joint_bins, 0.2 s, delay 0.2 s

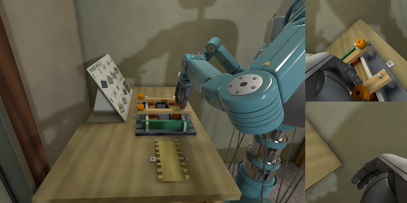R joints 15 7 -11 124 -24 -110 45, 429 -276 148, 1 -1 -100, 69 -73 1, 47, tips 15 15 124, 21 78 125, 4 78 126. L joints 34 55 -51 125 53 -59 6, 381 164 121, 0 1 -100, -62 79 1, 27, tips 15 -25 124, 21 -67 125, 4 -66 125. Torso joints 383. Base. Camera 186 809 431, 42 -81 -41, -88 -47 2

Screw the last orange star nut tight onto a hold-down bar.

128 128 128 128 128 128 128 127 128 128 128 128 128 128 128 128 128 126 122 124 126 123 130 126 32 128 128 128 128 128 128 128 128 128 128 128 128 128
